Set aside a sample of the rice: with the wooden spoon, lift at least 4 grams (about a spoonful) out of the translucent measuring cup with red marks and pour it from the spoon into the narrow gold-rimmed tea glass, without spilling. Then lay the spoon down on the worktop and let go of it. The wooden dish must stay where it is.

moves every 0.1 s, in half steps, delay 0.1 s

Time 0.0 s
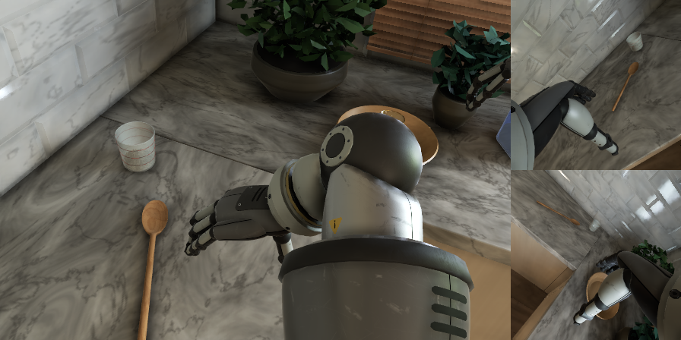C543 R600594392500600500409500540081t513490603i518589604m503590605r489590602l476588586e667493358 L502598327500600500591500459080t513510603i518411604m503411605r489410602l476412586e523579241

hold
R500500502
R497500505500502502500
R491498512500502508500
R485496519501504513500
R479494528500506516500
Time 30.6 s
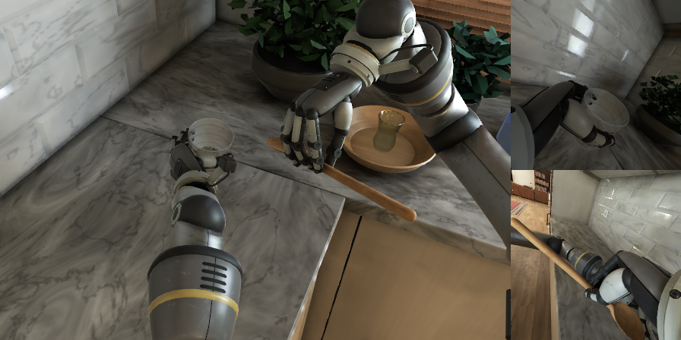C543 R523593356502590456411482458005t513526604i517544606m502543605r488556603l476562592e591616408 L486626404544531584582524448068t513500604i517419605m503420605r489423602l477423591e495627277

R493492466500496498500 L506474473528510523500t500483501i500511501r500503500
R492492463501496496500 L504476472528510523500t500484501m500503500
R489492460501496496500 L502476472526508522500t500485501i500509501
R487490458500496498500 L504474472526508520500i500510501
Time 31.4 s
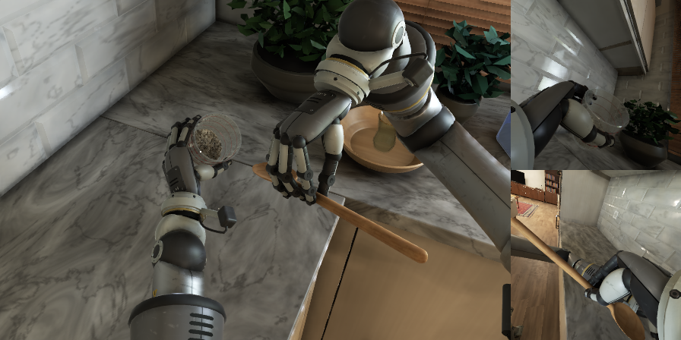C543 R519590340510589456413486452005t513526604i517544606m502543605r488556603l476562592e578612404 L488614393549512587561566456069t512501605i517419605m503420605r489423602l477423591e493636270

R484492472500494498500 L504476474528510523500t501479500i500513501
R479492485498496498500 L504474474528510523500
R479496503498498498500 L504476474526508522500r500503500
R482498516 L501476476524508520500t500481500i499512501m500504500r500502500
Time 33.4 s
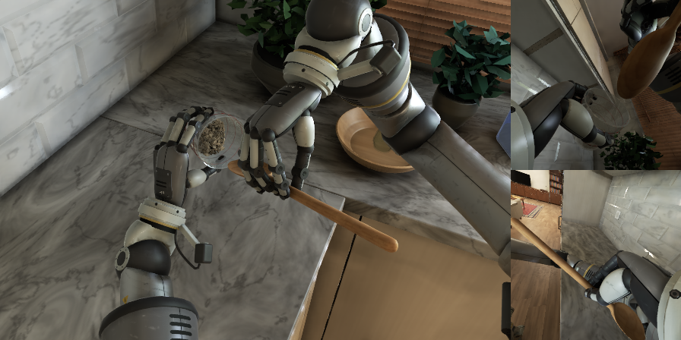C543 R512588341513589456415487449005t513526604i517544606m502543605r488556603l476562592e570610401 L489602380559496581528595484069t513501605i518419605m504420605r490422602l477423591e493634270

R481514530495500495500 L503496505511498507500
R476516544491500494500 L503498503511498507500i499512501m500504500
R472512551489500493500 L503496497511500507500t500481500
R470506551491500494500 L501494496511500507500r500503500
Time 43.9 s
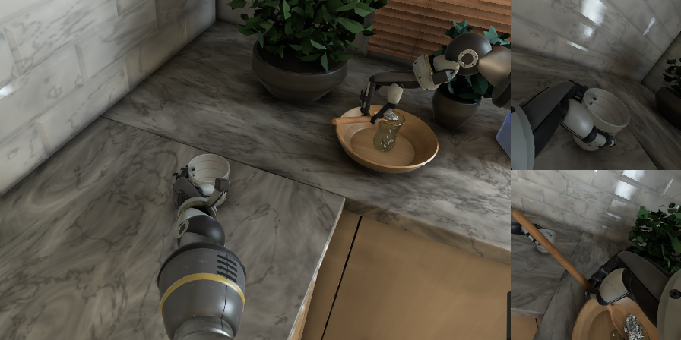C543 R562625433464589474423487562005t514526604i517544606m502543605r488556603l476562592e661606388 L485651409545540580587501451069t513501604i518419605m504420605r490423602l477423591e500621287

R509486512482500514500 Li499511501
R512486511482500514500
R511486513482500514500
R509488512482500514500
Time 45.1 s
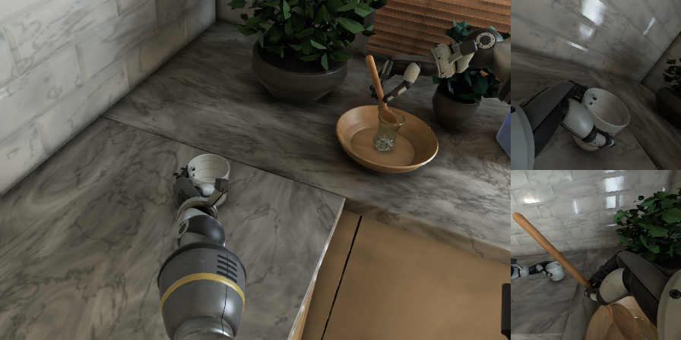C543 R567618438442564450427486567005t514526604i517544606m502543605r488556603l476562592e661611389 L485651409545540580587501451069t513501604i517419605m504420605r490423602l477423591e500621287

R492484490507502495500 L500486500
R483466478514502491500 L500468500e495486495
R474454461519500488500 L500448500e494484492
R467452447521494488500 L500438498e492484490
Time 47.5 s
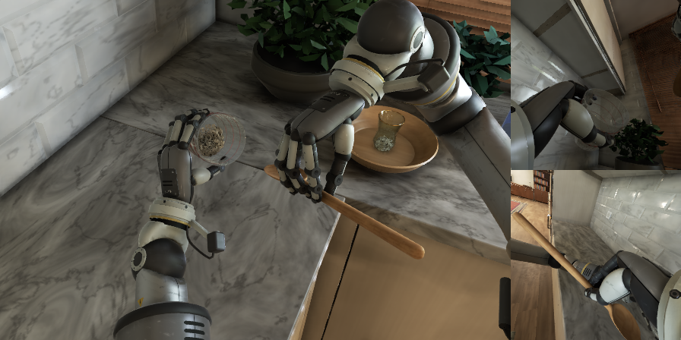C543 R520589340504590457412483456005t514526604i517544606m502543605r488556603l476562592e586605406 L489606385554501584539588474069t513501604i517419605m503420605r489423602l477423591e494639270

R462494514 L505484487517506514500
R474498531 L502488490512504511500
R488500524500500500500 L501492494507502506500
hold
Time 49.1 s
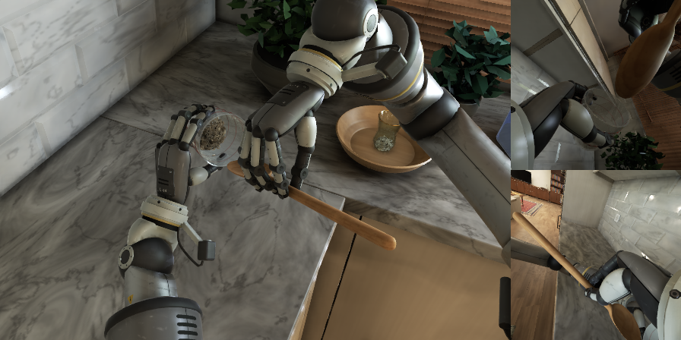C543 R511588341508591459416484448005t514526604i517544606m502543605r488556603l476562592e576604403 L490602381558496581528595485069t513501604i517419605m503420605r489423602l477423591e495638272

R477516540495500495500e503508503 L500498498511500507500
R472514549491500494500 L501496496513500507500
R471508553491500496500 L503496497513500507500
R472504551493500496500 L502498498509500504500
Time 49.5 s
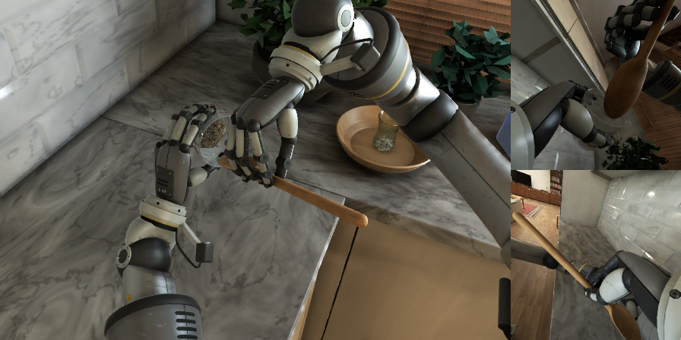C543 R507591349511589456415485449005t514526604i517544606m502543605r488556603l476562592e577606404 L490601381558492581523597493069t513501604i517419605m503420605r489423602l477423591e496638274

R473502545495500497500 L502498498505500503500
R477502538 L500498498505500503500
R482502535502500500500 L500498498505500503500
R485502529505500503500
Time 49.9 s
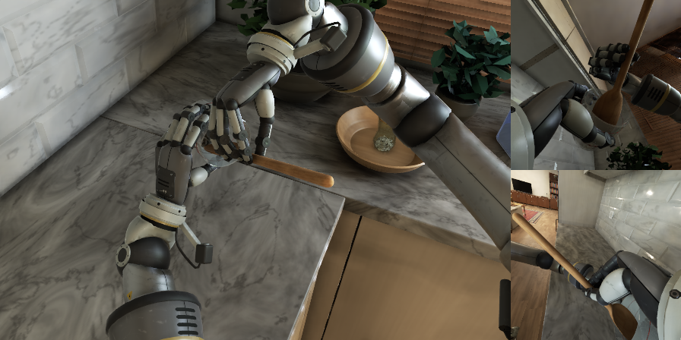C543 R501591360513587452415484449005t514526604i517544606m502543605r488556603l476562592e574607403 L490601380559489580520598499069t513501604i517419605m503420605r489423602l477423591e497638276

R493510511511500507500 L500500500502500500500
R501516494518500510500
R507518489520500511500
R507518489520500511500
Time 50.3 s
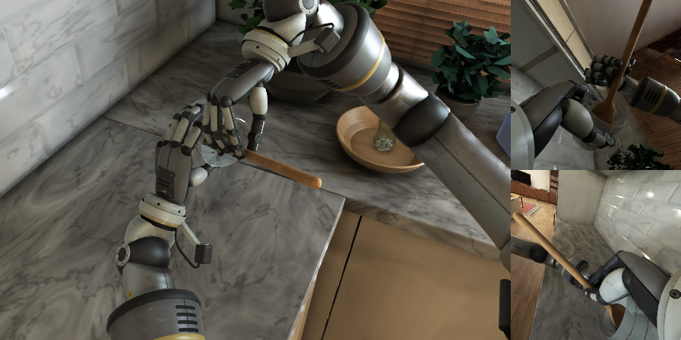C543 R499594363509591459416485448005t514526604i517544606m502543605r488556603l476562592e574607403 L490601380559488580519598500069t512501604i517419605m503420605r489423602l477423591e497638277

R504520491520500511500
R504520493520500513500e517496506 Lt499485501m501502500r501502500
R503518495520500513500 L500500500498500500500
R505516495520500511500
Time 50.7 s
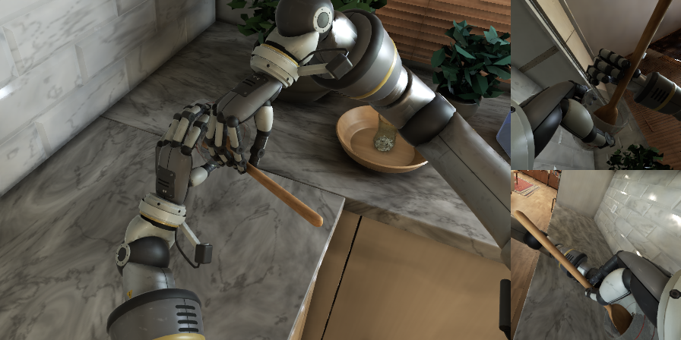C543 R500598361501596474417486446005t514526604i517544606m502543605r488556603l476562592e577607404 L490601380559488580519598500069t512501604i517419605m503420605r489423602l477423591e498638277

R503518495520500511500
R501518496518500510500 L498502500498500500500t502484501m500503500
R502516498518500510500
R502514498518500510500 L500500500498500498500
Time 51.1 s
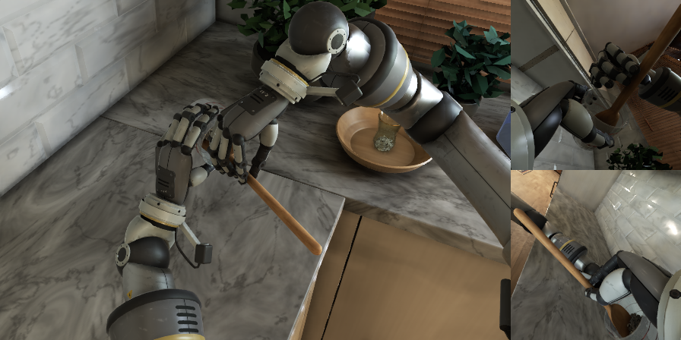C543 R501603361492599490418488443005t514526604i517544606m502543605r488556603l476562592e580608405 L490601380559489580520598499069t511501604i518419605m504420605r490422602l477423591e497638276

R500514500518500510500 L500500500497500497500t502484501r500502500
R498512502518500510500 L500500502495500497500
R498508502516500510500 L500500502493500496500
R499504504514500509500 L500502502491500496500
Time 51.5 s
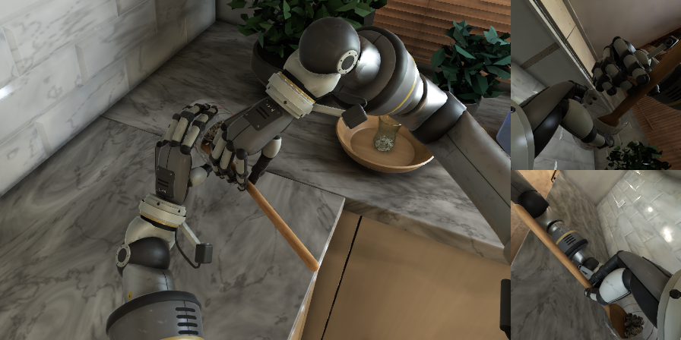C543 R500605361485599503419489442005t514526604i517544606m502543605r488556603l476562592e582608405 L490601380558490580521598497069t511501604i518419605m503420605r490422602l477423591e497638275

R502500502506500512500 L500502500491500496500t504484501
R502496500495498511500 L500502500491500494500
R502494498493498505500 L500500500493500494500t506484501i499512501
R503494495495500497500 L500500500493500496500
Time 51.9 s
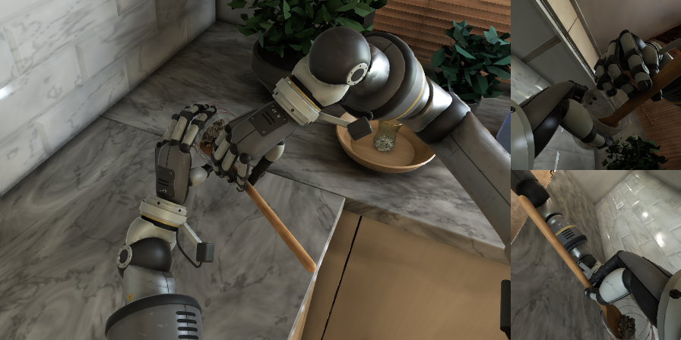C543 R500605361477597507421485441004t514526604i517544606m502542604r488556603l476562592e584609406 L490602381558493581525596490069t511501604i518419605m503420605r490422602l477423591e496638273

R502494492499502487500 L500500500493500496500
R502494492504502481500 L500502502493500496500
R502494490504502481500 L497504503491500494500t499485501i500511501
R504492491499500487500 L498502502491500494500
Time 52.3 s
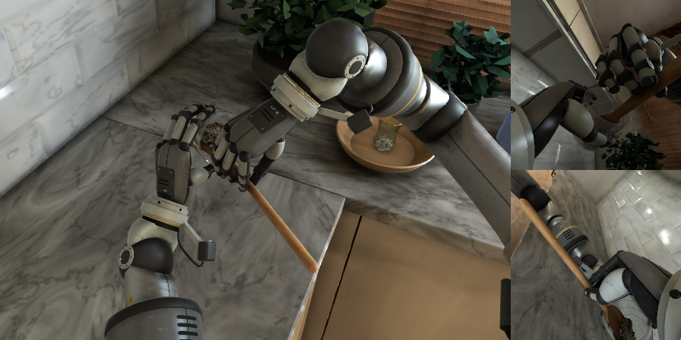C543 R501604360485599506419491442004t514526604i517544606m502542604r488556603l476562592e581607405 L490602381558496581528595485068t515501605i517419605m503421605r490423602l477423591e495638272

R506492493490500500500 L500502502489500495500t498486501m500502500
R508492494486500509500 L500504502487500495500t498487501
R508494494488500509500 L499504504487500493500i500510501
R506496491491500504500 L497504503486500491500t499486501
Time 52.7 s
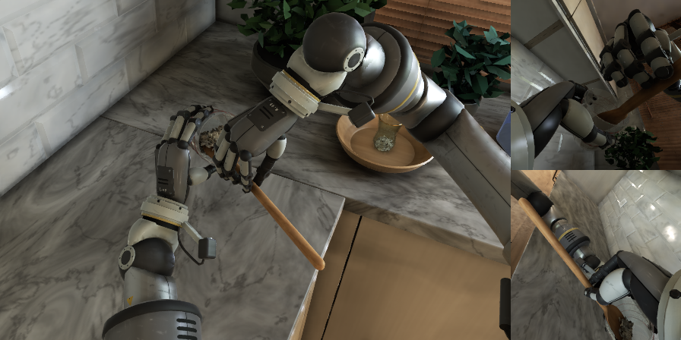C543 R502603358487599500419490442004t514526604i517544606m502542604r488556603l476562592e580607405 L489603382558500582532592477069t514501604i517419605m503420605r490423602l477423591e493637269

R505496489494500499500 L497504503484500490500
R505496489499500496500 L498506502482500490500
R507498489501500496500 L500506502482500490500t500485501i500511501
R507500489 L498508502482500490500
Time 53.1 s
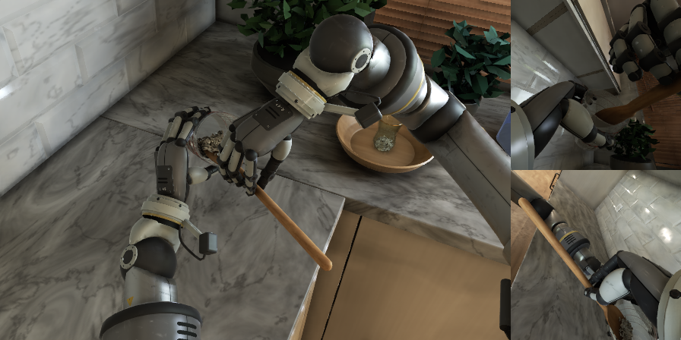C543 R503602356487599496419487443004t514526604i517544606m502542604r488556603l476562592e581607405 L489604383558506581538586466069t513501604i517419605m503420605r490423602l477423591e491634266

R507502489504500501500e502492500 L497506503480500489500
R505504489508500502500e504492501 L497508503480500489500
R505506489507500504500e504496501 L500508502480500489500
R506504491505498503500 L500508502478498489500
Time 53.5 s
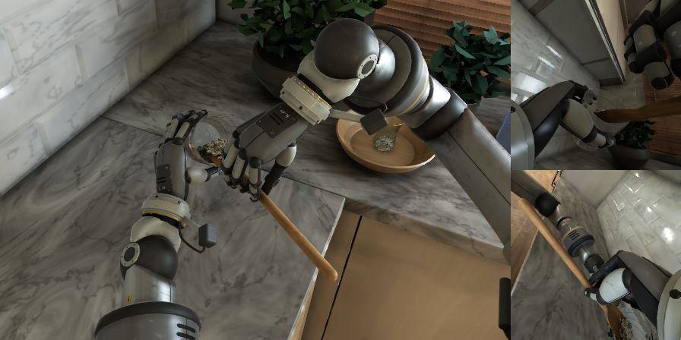C543 R505602353487599499419489443004t514526604i517544606m502542604r488556603l476562592e581606405 L488606383559513580545576454069t513501604i518419605m503420605r490423602l477423591e489629263

R506502493503500503500 L498508502478498489500
R504500493503500503500 L498506502480500487500
R504498493504500501500 L500506500480500487500
R503498495504500501500 L500508500480500489500
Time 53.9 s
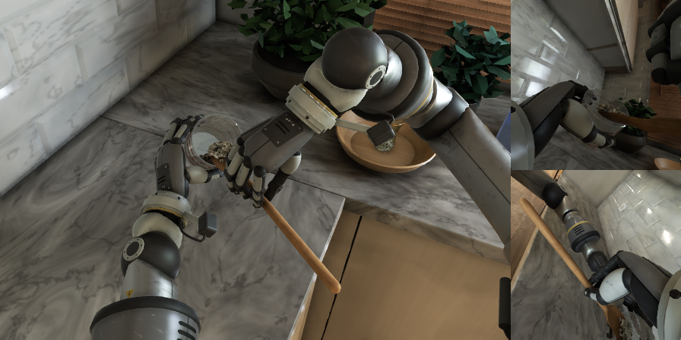C543 R506603351484599502419489442004t514526604i517544606m502542604r488556603l476562592e581606405 L488608383560520577552564443069t513501604i518419605m503420605r490423602l477423591e487622261

R503498495 L500508500481500492500
L502506500485500493500
hold
R500500500502500500500
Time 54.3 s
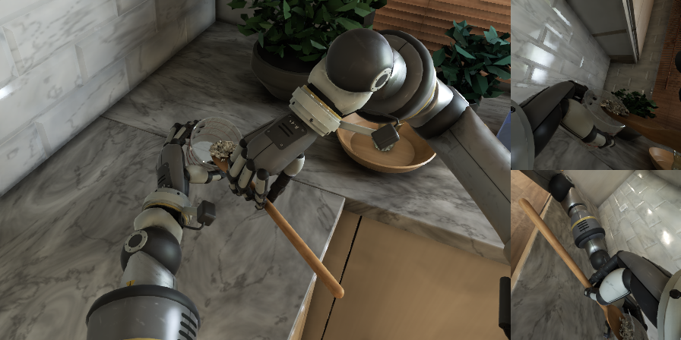C543 R506603350484599504419489442004t514526604i517544606m502542604r488556603l476562592e581605405 L488610383562526574556551435069t513501604i518419605m503420605r490423602l477423591e486613260

hold
hold
L500498500
hold
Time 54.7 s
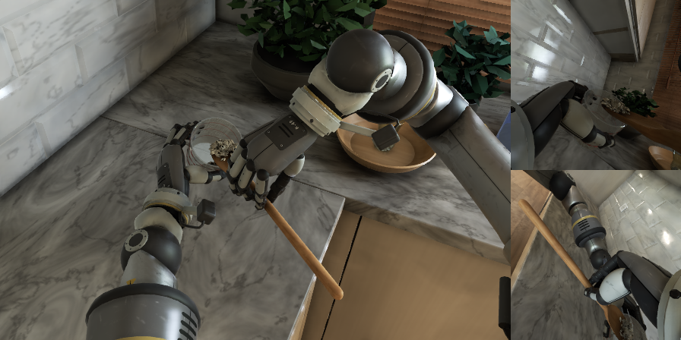C543 R506603351484599505419490442004t514526604i517544606m502542604r488556603l476562592e581605405 L488610383562527574556551435069t513501604i518419605m503420605r490423602l477423591e486613260

R502500502 L499506506497498497500
R506504510500504500500 L498516516492494492500
R514508518500508500500 L498524528488490489500
R519510523500510500500 L496530536485486486500
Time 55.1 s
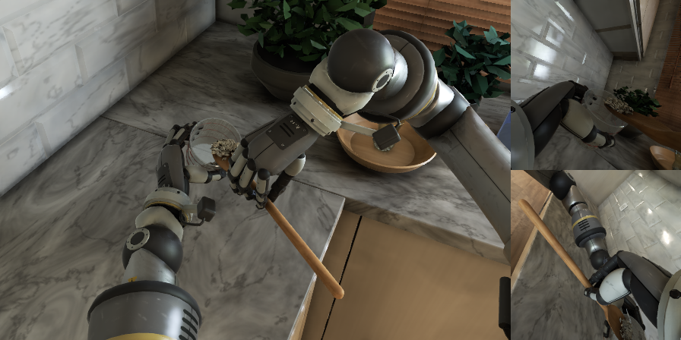C543 R507603351484599505419490443004t514526604i517544606m502542604r488556603l476562592e582605405 L488612385561527574559547434069t513501604i518419605m503420605r490423602l477423591e487612261

R522512528502512500500 L495536540481482485500
R525514534502514500500 L494540544479480483500t501485501
R532516540502516500500 L495542548479480483500r499502500
R536520547502518498500 L495542550477480482500
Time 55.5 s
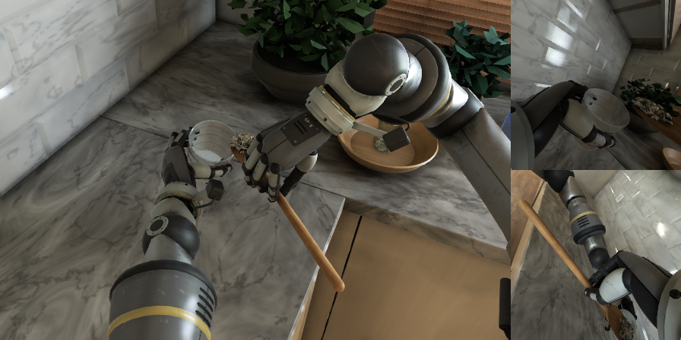C543 R512606358484598508414490450004t514526604i517544606m502542604r488556603l476562592e590607408 L487620394555531578572531437069t512501604i518419605m503420605r490423602l477423591e489611268

R539524554504522499500 L495546550478480481500
R544526557504524499500 L495552548478478481500
R547528562504526501500 L495562542481482485500
R550528569504528501500 L495570530486488491500
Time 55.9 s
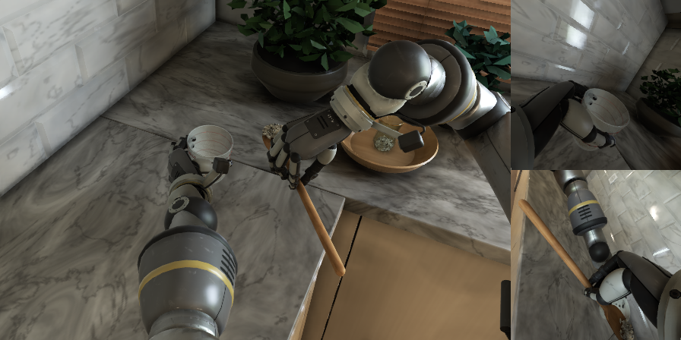C543 R521611369486598513407491465004t514526604i517544606m502542604r488556603l476562592e605609409 L485631405548537580584509446069t513501604i517419605m503420605r489423602l477423591e496606281

R551530571504530499500 L498572516491492494500e513548525
R552532569504530499500 L499564506
R552532569504528499500 L498550500
R553530572504528499500 L500532500
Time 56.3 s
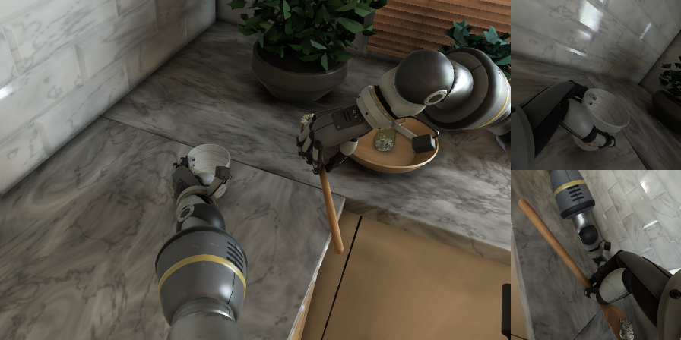C543 R532618385490598518401492486004t514526604i517544606m502542604r488556603l476562592e625611407 L485646409545540580587501451069t513501604i517419605m503420605r489423602l477423591e500614288

R555530572504530501500 L502520500
R554532570504530501500e575496468 L502510500
R550530569504528499500
R546528566504526499500
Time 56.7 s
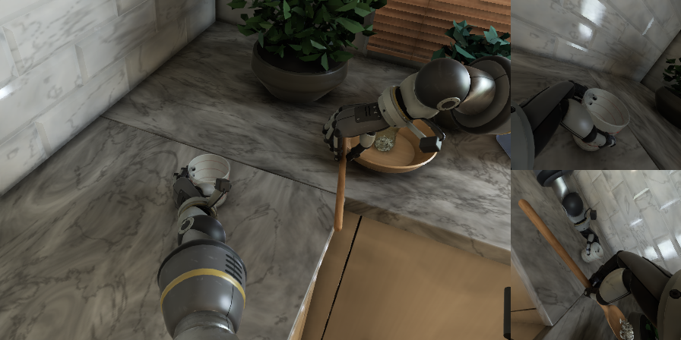C543 R545625401494597523401492508004t514526604i517544606m502542604r488556603l476562592e644610400 L485651409544540580587501451069t513501604i517419605m503420605r489423602l477423591e501618288

R543528561504526499500
R541524554502524500500
R536520549502520500500
R531518542504518499500
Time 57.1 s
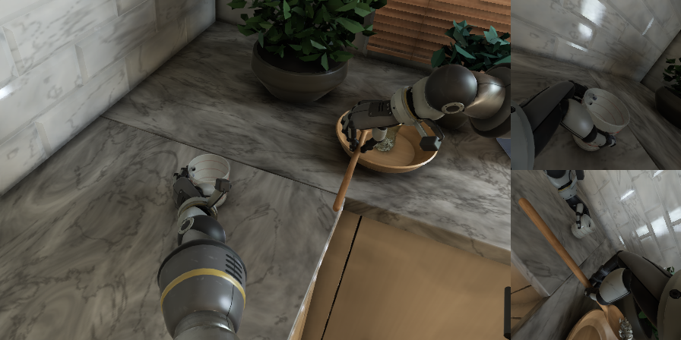C543 R556632416500597526405492529004t514526604i517544606m502542604r488556603l476562592e656608393 L485651409544540580587501451069t513501605i518419605m503420605r489423602l477423591e501618288

R526516537504516499500 Lt499485501i500512501r501502500
R523514532502512500500
R519510525500510500500e514504491
R514508520502508500500e505506495
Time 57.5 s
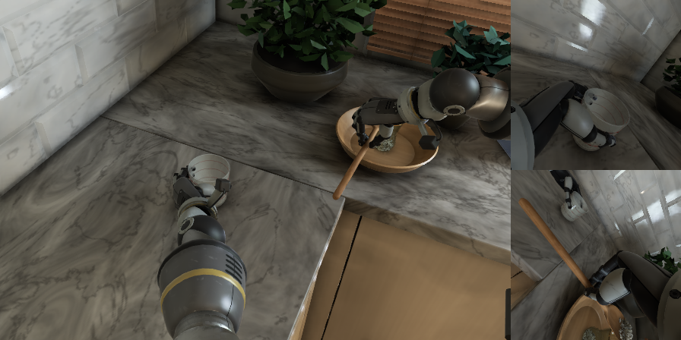C543 R561635423503596528408491538004t514526604i517544606m502542604r488556603l476562592e658607391 L485651409544540580587501451069t513501605i518419605m503420605r489423602l477423591e501618288

R508506512
R503500505500502500500
hold
R500500500
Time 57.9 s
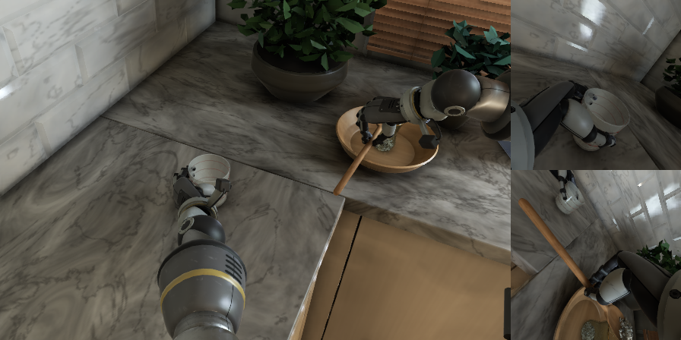C543 R563636426504596528410491542004t514526604i517544606m502542604r488556603l476562592e659608390 L485651409544540580587501451069t513501605i518419605m503420605r490423602l477423591e501618288

hold
hold
hold
Li499511501
